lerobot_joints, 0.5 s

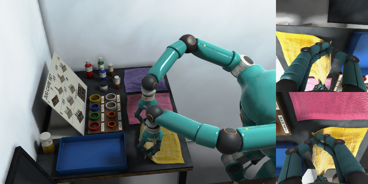R joints 149 46 -121 74 -54 69 47, 629 -110 65, 6 0 -100, -100 7 -6, 0, tips 0 -21 143, 12 -6 143, -12 -8 143. L joints 132 46 -90 66 -76 85 43, 649 95 66, 6 -1 -100, 100 -7 6, 0, tips 0 21 142, 12 11 141, -12 9 142. Torso joints 304. Base. Camera 828 978 1110, -12 -78 -61, -99 17 -3
{"right_j1.pos": 148.8, "right_j2.pos": 46.1, "right_j3.pos": -121.3, "right_j4.pos": 73.6, "right_j5.pos": -53.8, "right_j6.pos": 68.8, "right_j7.pos": 47.4, "right_grip.pos": 0, "right_thumb_x.pos": 0.0, "right_thumb_y.pos": -21.3, "right_thumb_z.pos": 143.2, "right_index_x.pos": 11.5, "right_index_y.pos": -6.5, "right_index_z.pos": 142.7, "right_middle_x.pos": -11.5, "right_middle_y.pos": -7.6, "right_middle_z.pos": 142.6, "left_j1.pos": 132.0, "left_j2.pos": 45.9, "left_j3.pos": -90.1, "left_j4.pos": 65.8, "left_j5.pos": -75.6, "left_j6.pos": 84.6, "left_j7.pos": 43.1, "left_grip.pos": 0, "left_thumb_x.pos": 0.0, "left_thumb_y.pos": 21.4, "left_thumb_z.pos": 142.4, "left_index_x.pos": 11.5, "left_index_y.pos": 11.0, "left_index_z.pos": 141.0, "left_middle_x.pos": -11.5, "left_middle_y.pos": 9.3, "left_middle_z.pos": 141.5, "t1.pos": 304.4, "forward.pos": 0.0, "left.pos": 0.0, "turn_left.pos": 0.0}

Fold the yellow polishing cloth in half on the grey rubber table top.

{"right_j1.pos": 153.0, "right_j2.pos": 51.6, "right_j3.pos": -119.0, "right_j4.pos": 86.4, "right_j5.pos": -61.8, "right_j6.pos": 66.2, "right_j7.pos": 57.3, "right_grip.pos": 0, "right_thumb_x.pos": 0.0, "right_thumb_y.pos": 5.2, "right_thumb_z.pos": 130.8, "right_index_x.pos": 11.5, "right_index_y.pos": -23.7, "right_index_z.pos": 131.5, "right_middle_x.pos": -11.5, "right_middle_y.pos": -23.9, "right_middle_z.pos": 131.1, "left_j1.pos": 134.6, "left_j2.pos": 52.7, "left_j3.pos": -90.1, "left_j4.pos": 80.5, "left_j5.pos": -78.6, "left_j6.pos": 81.7, "left_j7.pos": 51.7, "left_grip.pos": 0, "left_thumb_x.pos": 0.0, "left_thumb_y.pos": -0.9, "left_thumb_z.pos": 132.2, "left_index_x.pos": 11.5, "left_index_y.pos": 23.5, "left_index_z.pos": 132.3, "left_middle_x.pos": -11.5, "left_middle_y.pos": 24.0, "left_middle_z.pos": 131.2, "t1.pos": 305.1, "forward.pos": 0.2, "left.pos": 0.0, "turn_left.pos": 0.0}
